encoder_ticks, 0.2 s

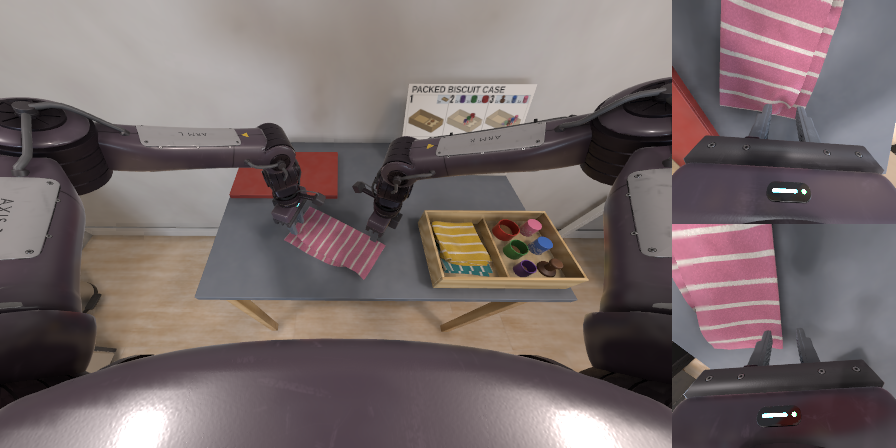R joints 102 27 -125 98 -57 7 101, 481 -124 45, 2 3 -100, 85 -53 0, 34. L joints 97 27 -117 90 -65 8 42, 502 118 54, -2 -4 -100, -93 36 0, 34. Torso joints 724. Base. Head 0 56. Camera 128 0 622, 55 0 -83, 0 -100 0
3213,2353,623,3160,1397,2123,3202,34,3153,2351,722,3073,1307,2137,2528,34,724,0,0,2048,2048,2686

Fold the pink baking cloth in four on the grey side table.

3219,2338,610,3153,1410,2134,3166,42,3146,2356,730,3084,1305,2122,2574,42,725,0,0,2048,2048,2686
